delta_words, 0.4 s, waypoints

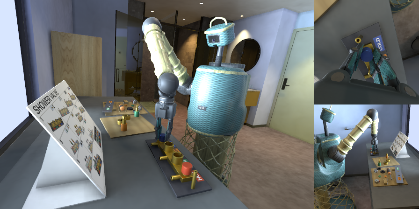R 55 304 640, 1 100 0, 94 -1 -34, 29. Base. Camera 364, 2 25 97, 100 -9 0

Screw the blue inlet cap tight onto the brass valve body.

R right 0 cw 1 close 10 B500500500
